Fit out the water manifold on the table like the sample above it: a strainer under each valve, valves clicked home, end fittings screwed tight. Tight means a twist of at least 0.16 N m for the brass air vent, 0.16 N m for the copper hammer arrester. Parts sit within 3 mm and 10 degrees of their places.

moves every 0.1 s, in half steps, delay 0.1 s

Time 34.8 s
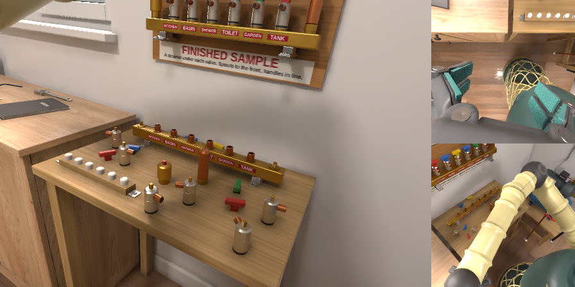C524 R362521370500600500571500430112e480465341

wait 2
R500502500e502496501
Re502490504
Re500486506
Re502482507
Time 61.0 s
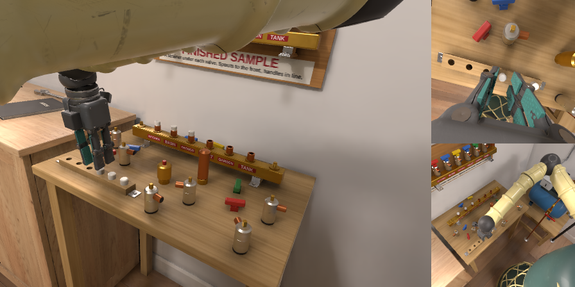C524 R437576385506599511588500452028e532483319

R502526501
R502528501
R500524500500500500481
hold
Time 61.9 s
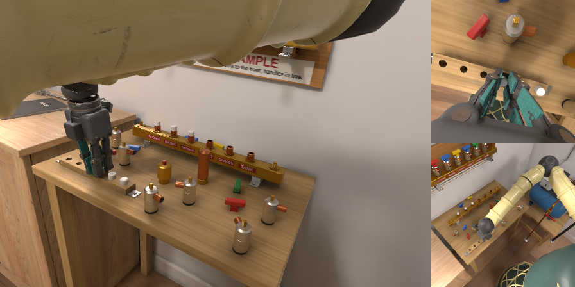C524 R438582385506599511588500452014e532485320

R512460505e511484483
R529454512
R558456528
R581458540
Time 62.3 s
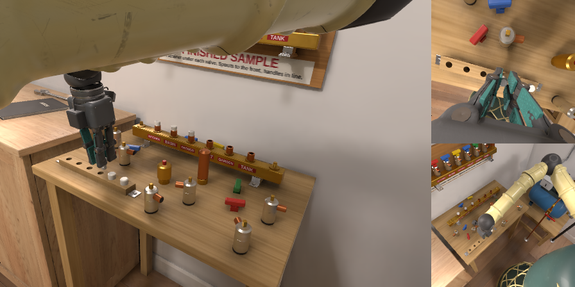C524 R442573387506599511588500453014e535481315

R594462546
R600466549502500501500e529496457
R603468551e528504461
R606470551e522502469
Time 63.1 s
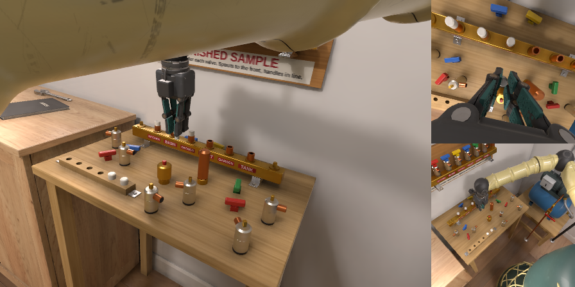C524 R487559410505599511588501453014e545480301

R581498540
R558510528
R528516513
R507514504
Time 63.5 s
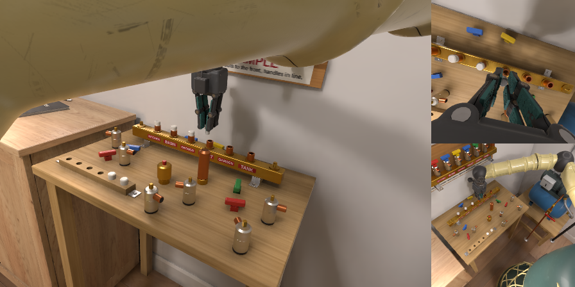C524 R504560418505599510588500453014e545483301

R497510500
R497506500
hold
hold
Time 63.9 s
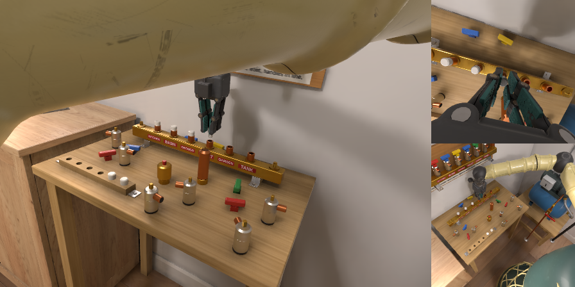C524 R504561418506599511588500453014e545484301

hold
R497506500
R499510502
R500516500
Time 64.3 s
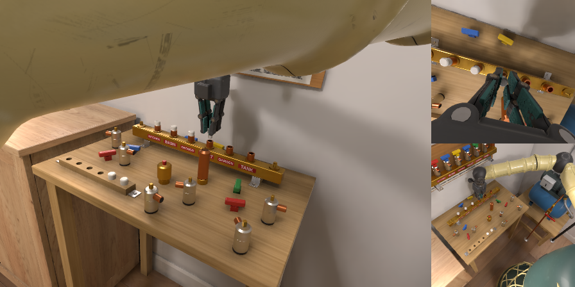C524 R504562418506599511588500453014e545484302

R500518500
R498518499
R498512499
R498506499
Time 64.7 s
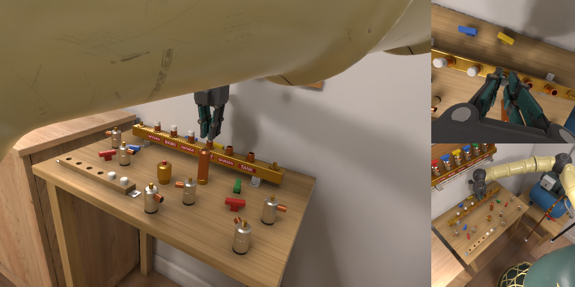C524 R504566418506599511588500453014e545486302

hold
hold
R498504499
R498508499
R498510499
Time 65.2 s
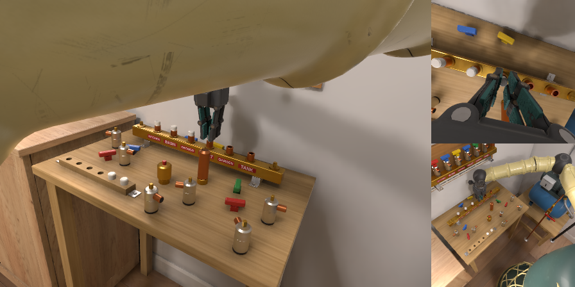C524 R504567418506599511588500453014e545486302

R498508499499500502514
hold
hold
hold
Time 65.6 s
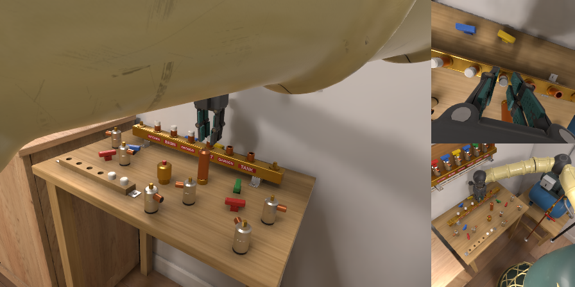C524 R504568418505599511588500453028e545487302

hold
R500486500
R496474499
R475470486
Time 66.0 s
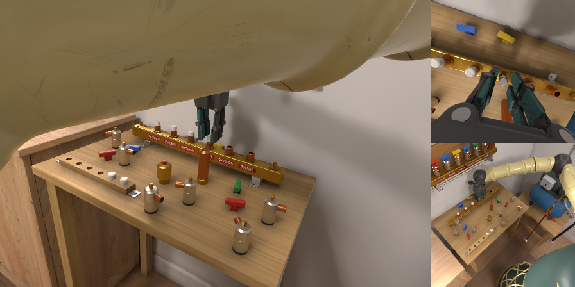C524 R503565417505599511588500453028e545485302

R449476470
R424488451e502484491
R407498439e501486493
R398506434e497488500
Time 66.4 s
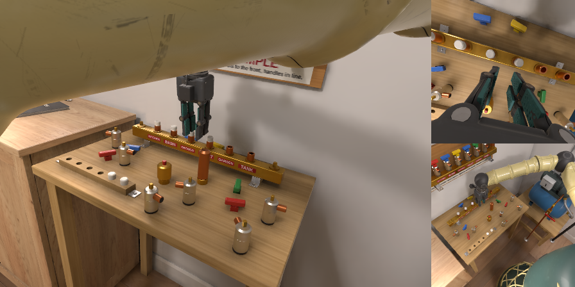C524 R485562406506599511588500452028e546481300

R396512434e494490508
R396516434e490494515
R397520433e489500519
R398522434e482500527
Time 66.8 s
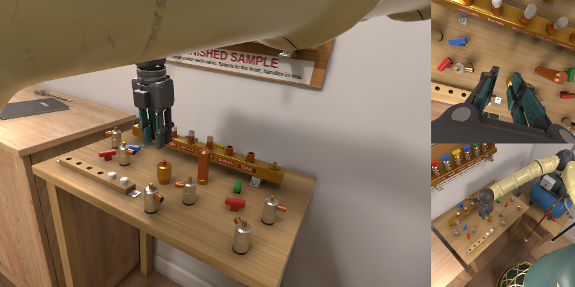C524 R465566393506599511588500453028e544480303

R403528438e481504531
R419534450e479508534
R440536462e481514531
R467530480e493520518
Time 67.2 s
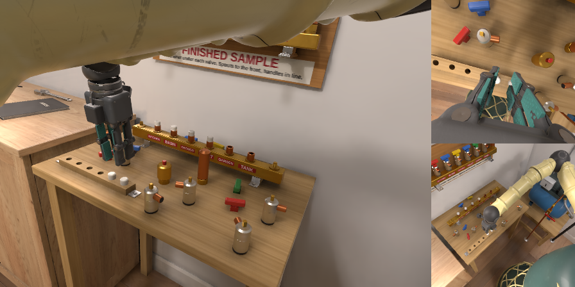C524 R447573381506599511588500452028e539481310

R490520494
R500512500
R502506501
hold
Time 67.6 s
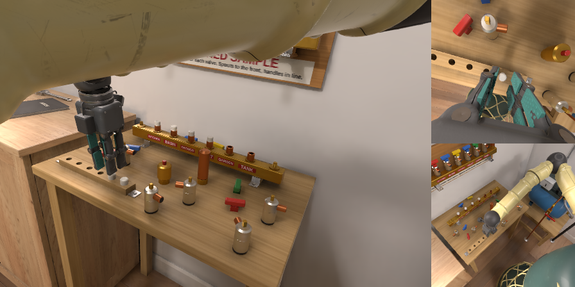C524 R446576380506599510588500452028e539483311

hold
R500514500
R499528502
R499530502
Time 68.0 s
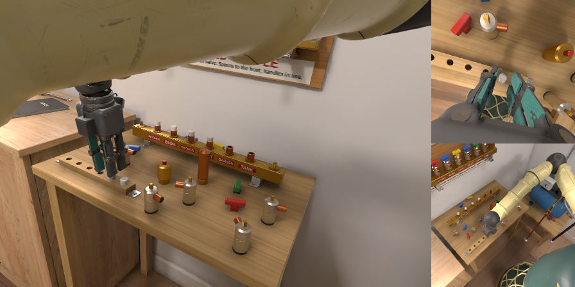C524 R446579381505599510588500452028e539485311

R498524499500500500481
hold
R500504500
hold
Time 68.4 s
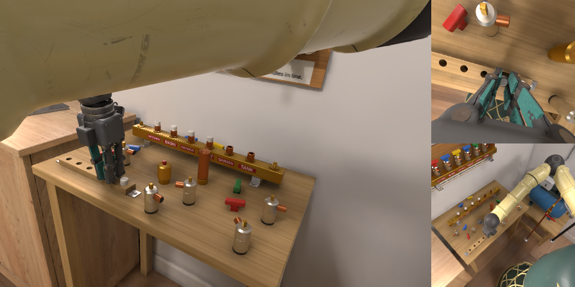C524 R446582381505599510588500452016e539487312

R500498500
R500486500
R502472501
R516460509
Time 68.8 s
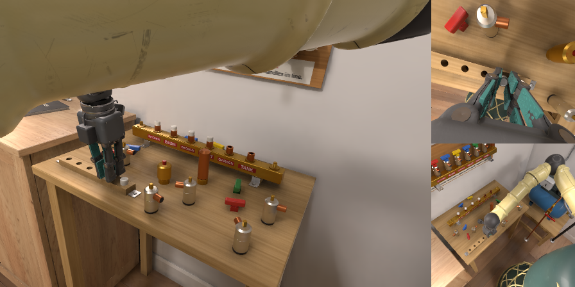C524 R446579381505599511588500452016e539485311

R537454516e516482472
R566454527500500500500
R592458537
R603462543
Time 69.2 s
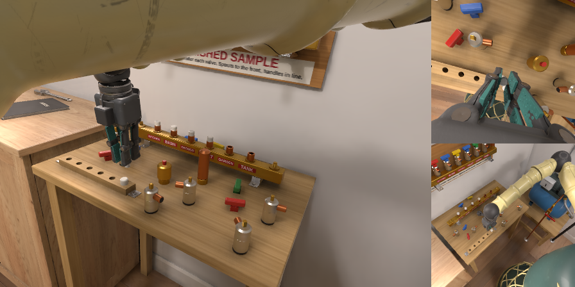C524 R463568388505599510588500453016e544480303

R607466544e526498454
R609468545
R611472545
R611474545
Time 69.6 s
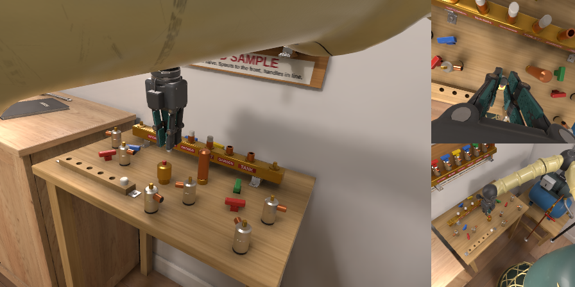C524 R484562397505599510588501453016e549479294

R611476545
R610480544e508510488
R606486543
R588498536
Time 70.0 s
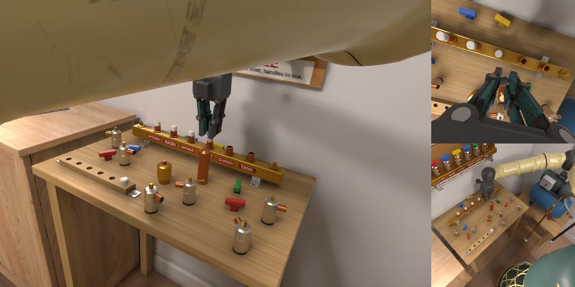C524 R512557407505599510588501453016e551481290

R563510528
R532516514
R507518504
R496512499
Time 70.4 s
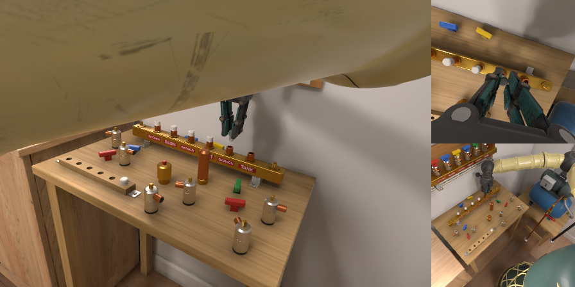C524 R518560410505599511588501453016e551483291

R496506499
hold
hold
hold
hold
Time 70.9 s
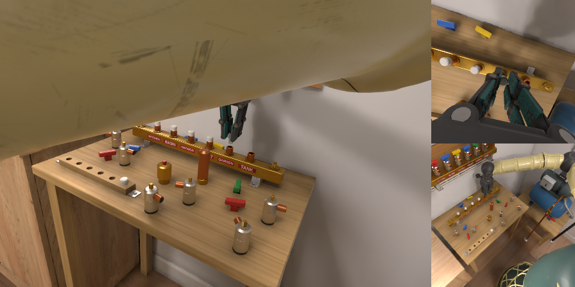C524 R518561410505599511588500453016e551484291

R499500502
hold
hold
R497498500
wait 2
R500504500
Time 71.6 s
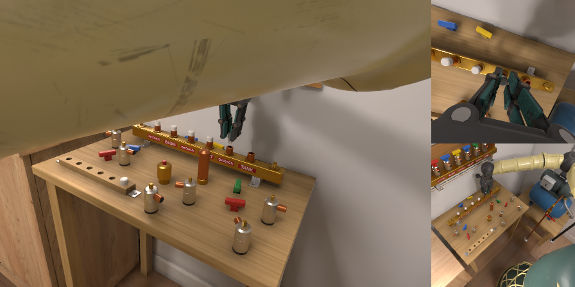C524 R517561410505599511588500453016e551484291

R501510498501500498500
R500516500
R498518499
R498516499
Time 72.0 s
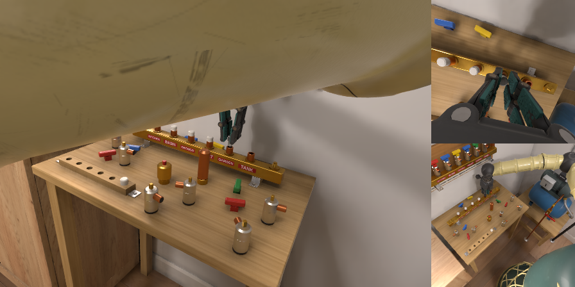C524 R518564410506599512588500453016e551485291

R500512500
hold
hold
hold
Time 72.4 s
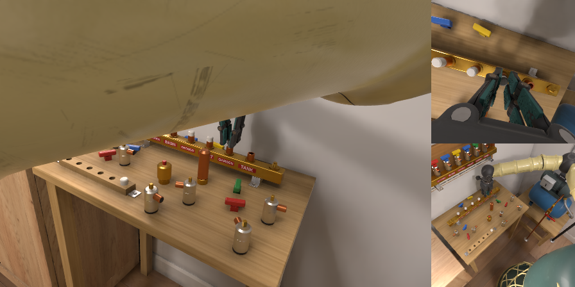C524 R518566410506599511588500453016e551485291

R498504499
R498508499
R498510499
R500508500500500500515
R500504500500500500512
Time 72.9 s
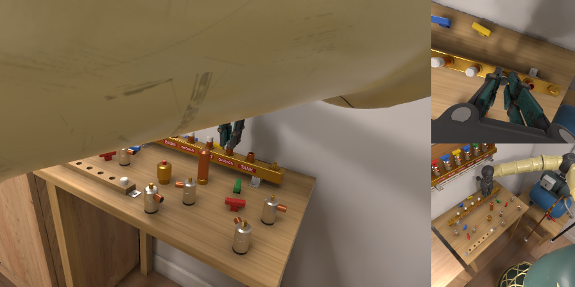C524 R518568410506599512588500453016e551486291

hold
R500500500
R500498500
R500488500
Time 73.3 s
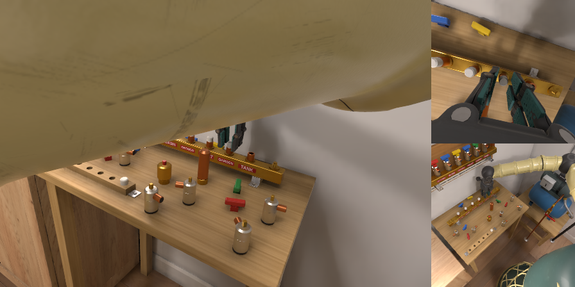C524 R518568410506599512588500453028e551486291

R496476499
R479468490
R459466481
R434474467e500484494
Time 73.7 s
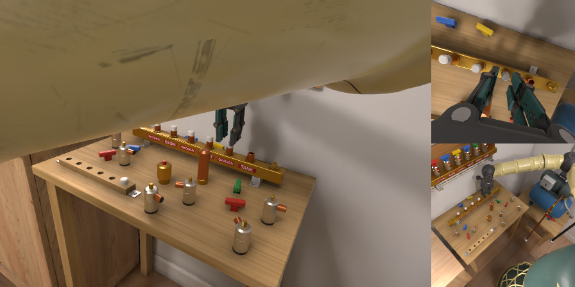C524 R511561407507599512588500453028e551482290

R413484454499500502500
R402494448
R398500447
R396506446
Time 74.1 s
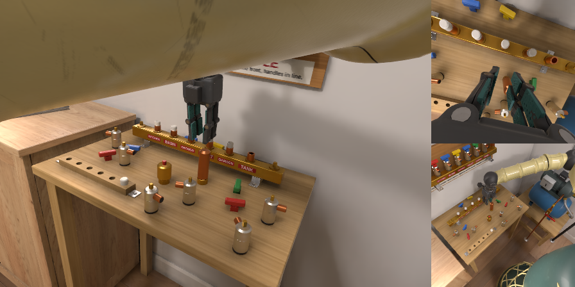C524 R493560397506599512588500453028e550478289

R396510446e490498518
R399516446
R399524446
R402530448
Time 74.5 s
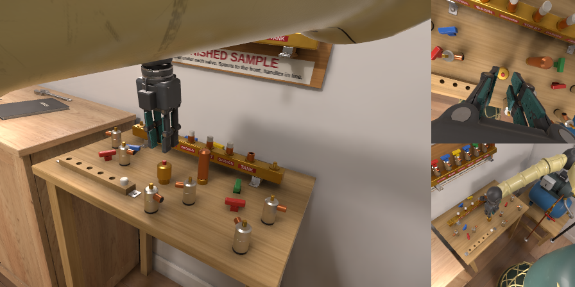C524 R470564384506599512588500452028e548477294

R410538452
R435544465e487524534
R459546478
R482534490
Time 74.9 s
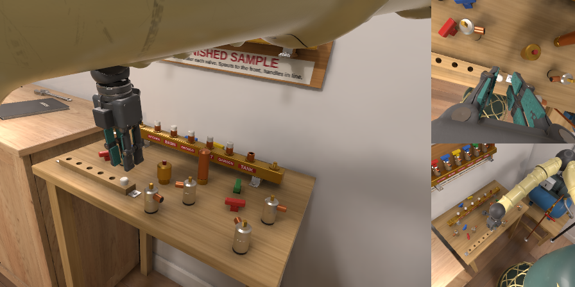C524 R456573376506599511588500452028e545481301

R494520498
R500510500
hold
R500502500
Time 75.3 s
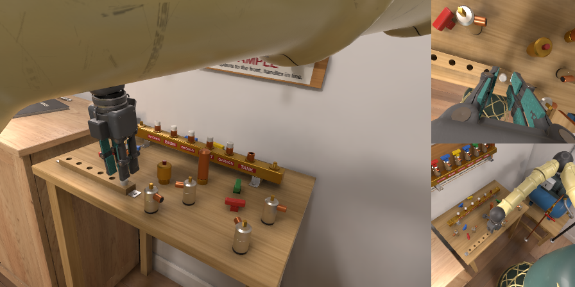C524 R455576376506599511588500453028e545482302

hold
hold
hold
R500512500
R500524500
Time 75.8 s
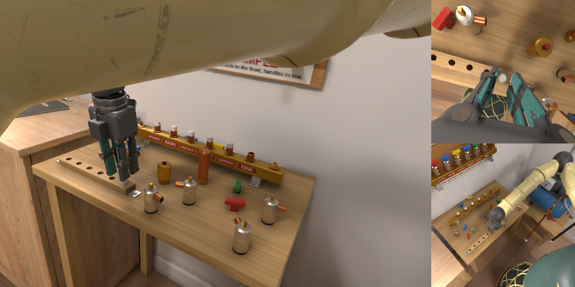C524 R455576376506599511588500453028e544483302

R500528500
R500524500500500500481
R498514499
hold
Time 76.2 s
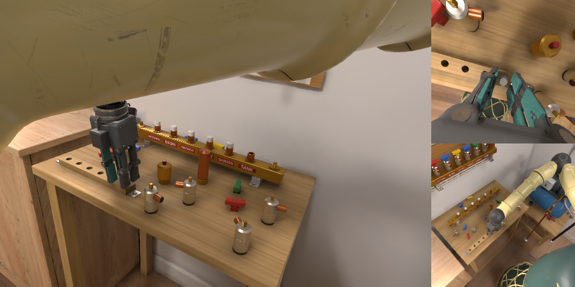C524 R455582376506599511588500452018e544486303

hold
R500498500
R500488500
R502474501500500500504e505492491
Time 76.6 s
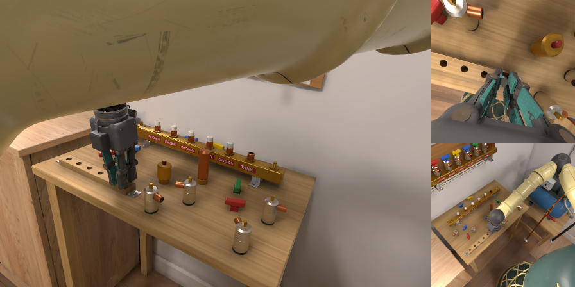C524 R455581376506599511588500452014e544485303

R510452503
R525434508
R553430519
R579438531e522478450
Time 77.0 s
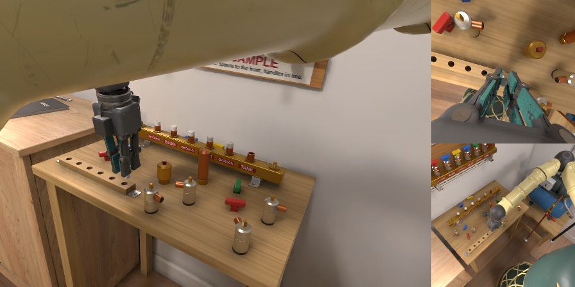C524 R461568378506599511588500453014e547478297

R596450535
R602460537
R604466539
R605472537
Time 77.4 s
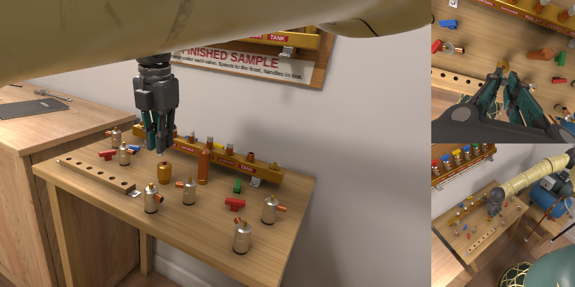C524 R483558386505599511588500453014e551476286

R608478537e513506469
R608482537e511512478
R607488538e509512484
R607492538e506510490
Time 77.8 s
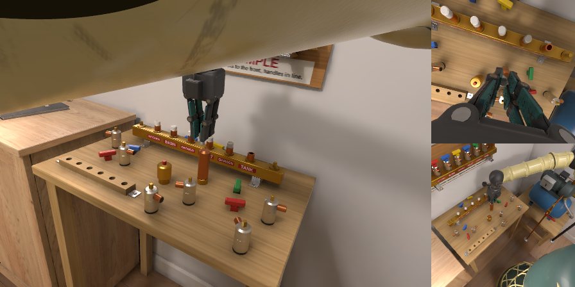C524 R507554395505599511588501453014e554478280

R606502536e504514498
R600510533e504518501
R577524524
R548532515500500497500
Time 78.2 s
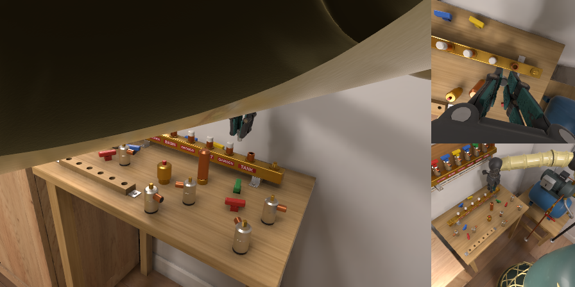C524 R529556402505599511588501453014e555482280

R522528505
R503518503
R499508502
R498504499
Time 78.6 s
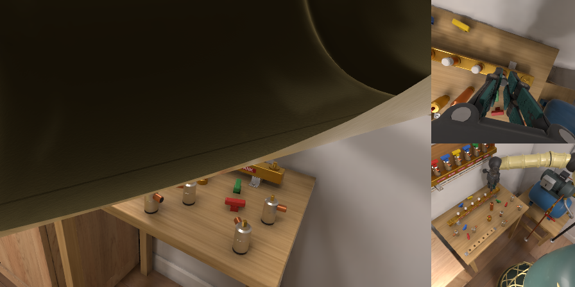C524 R532561403506599510588500453014e555484281

R498502499
hold
hold
R500504503
R500510503
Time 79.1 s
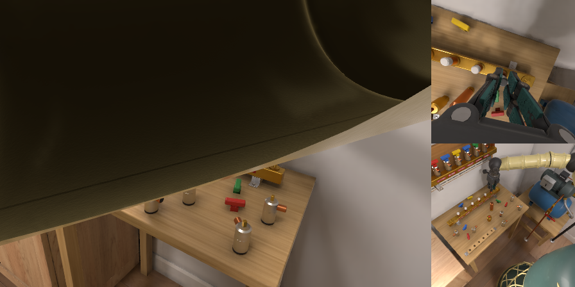C524 R532561403506599510588500453014e555484281

R500516500
R500520500
R500518500
R498512499
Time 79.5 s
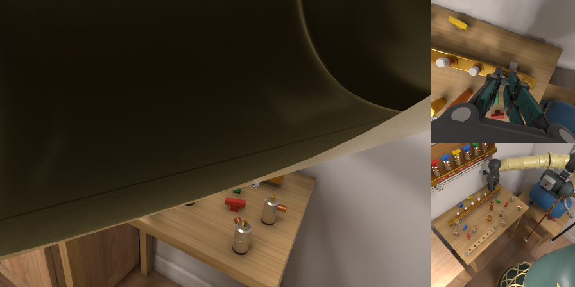C524 R532565403506599510588500453014e555486281

R498508499
hold
hold
R499504502
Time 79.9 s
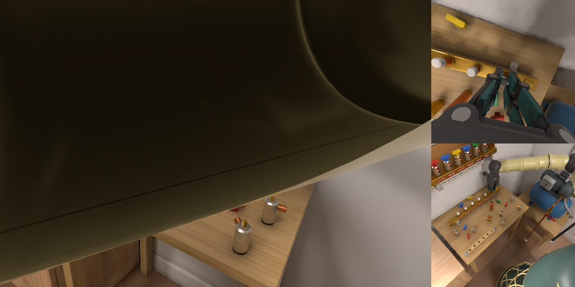C524 R532566403506599511588500453014e555486281

R499508502
R498510499
R498508499500500500514
hold
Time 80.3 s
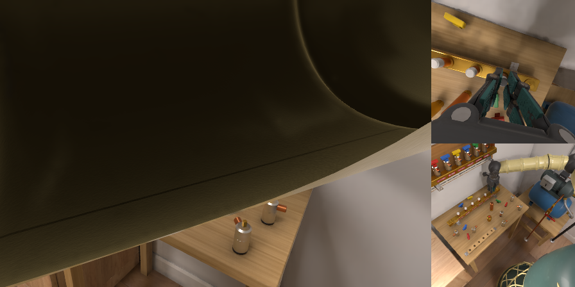C524 R532568403506599510588500453014e555487282

hold
hold
R500496500
R500486500
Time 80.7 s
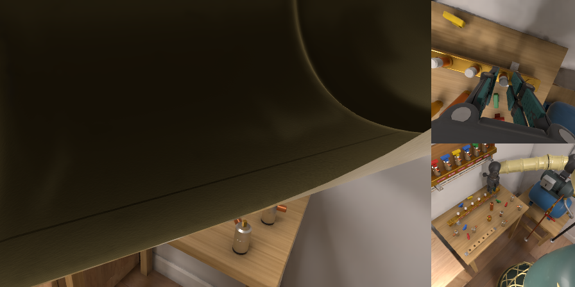C524 R532568403506599510588500453028e555487282

R497476503
R488470514503502500500
R478470529505504497500
R465480554509508492500
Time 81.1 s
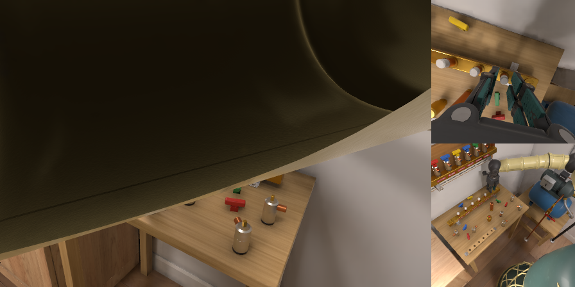C524 R530563405506599512587500452028e554484283

R451494579513514490500e471498565
R444510594518516489500
R444522597518516489532
R448532592515516489500
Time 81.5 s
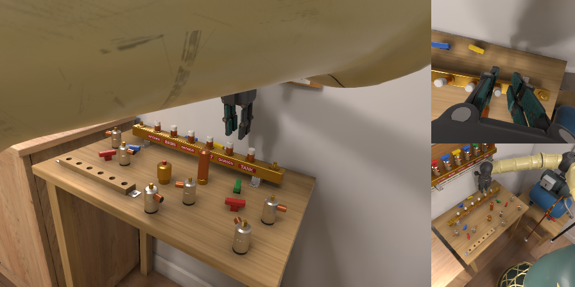C524 R519563422515597521582499443028e546484300

R453542586512514492500
R467548566510508495500
R482546543
R492534519
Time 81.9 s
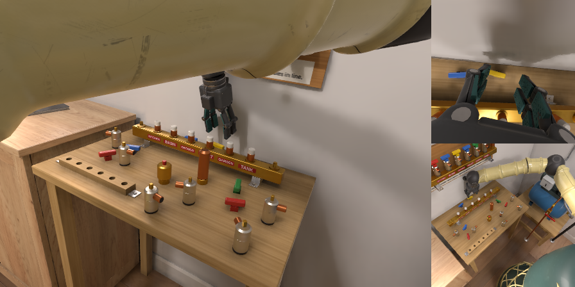C524 R511572439522594526577500436060e537489314

R496520505
R500508500
R500504500
hold
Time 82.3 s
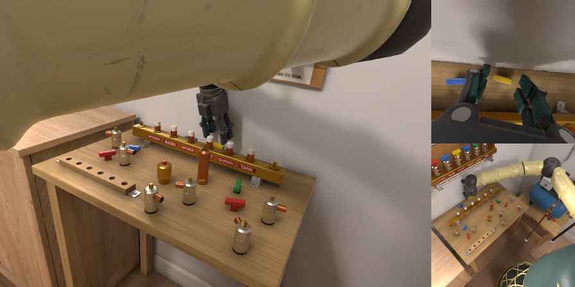C524 R510576440522594526577500436060e537491315

hold
hold
R501508498e504510495
R500518497500498500500e503516500
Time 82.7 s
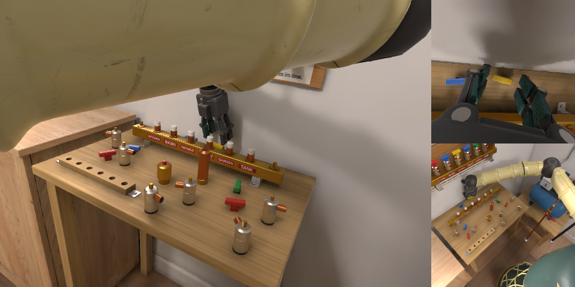C524 R510577440522594527577500436060e537492315

R500530497e502518501
R500536500e500522503
R500532500
R500520500500500500476
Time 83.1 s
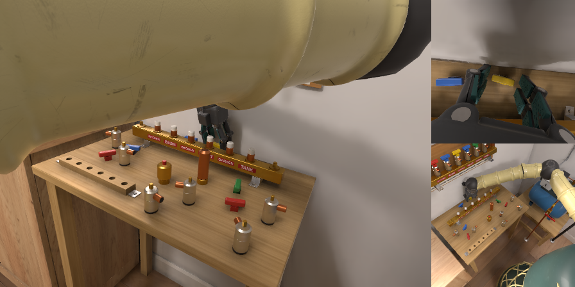C524 R510584440522594527578500437060e537496316

R500508500
hold
hold
R498498499
R498488499
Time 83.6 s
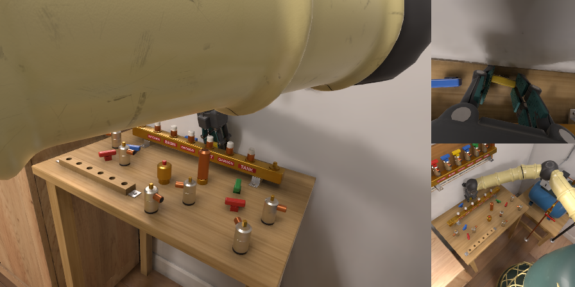C524 R510585440522594527578500437045e537496316

R497472497
R488444492500498500500
R475422486500496500500
R457412471500492500500
